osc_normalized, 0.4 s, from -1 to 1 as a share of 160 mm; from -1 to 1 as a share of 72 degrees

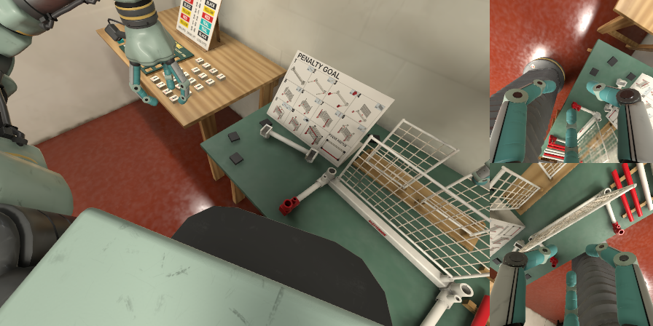R 406 -331 399, 0 0 -100, -100 8 0, 52, tips 0 -34 147, 29 17 146, -30 17 146. L 404 329 400, 0 0 -100, 91 41 0, 55, tips 0 36 147, 31 -18 147, -31 -18 147. Base. Head 20 56. Camera 91 23 701, 52 19 -83, 34 -94 0

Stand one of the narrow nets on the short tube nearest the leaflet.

[0.448, -0.010, -0.186, 0.001, 0.001, -0.106, 0.22, 0.000, -0.013, 0.000, 0.012, 0.006, 0.000, -0.009, 0.007, 0.000, 0.001, 0.005, -0.002, 0.000, 0.000, 0.000, 0.22, 0.000, 0.000, 0.000, 0.000, 0.000, 0.000, 0.000, 0.000, 0.000, 0.000, 0.000, 0.000, 0.000, 0.000]
